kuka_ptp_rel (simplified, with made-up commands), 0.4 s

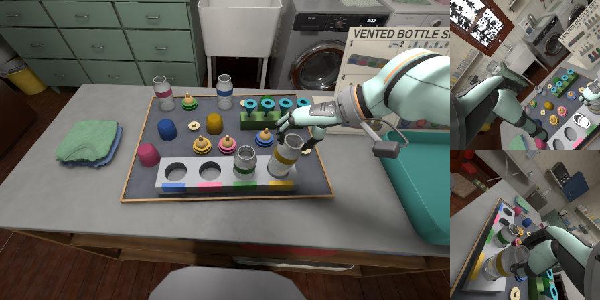R joints 68 75 -47 128 112 -64 15, 416 -121 168, 5 9 -100, 34 93 10, 34, tips 13 15 104, 18 61 105, 4 61 105. L joints 157 49 -93 95 144 -103 108, 406 3 453, 0 0 -100, -100 0 0, 81, tips 13 10 103, 18 -89 104, 3 -90 105. Torso joints 219. Base. Head 3 45. Camera 154 5 492, 59 4 -81, 6 -100 -1

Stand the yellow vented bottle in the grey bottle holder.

R: PTP_REL {A1 -2.27, A2 0.48, A3 0.22, A4 0.49, A5 -1.47, A6 1.99, A7 -1.61}
R: GRIP(19.0)
L: PTP_REL {A1 -0.11, A2 0.06, A3 0.00, A4 -0.01, A5 -0.07, A6 0.04, A7 -0.09}
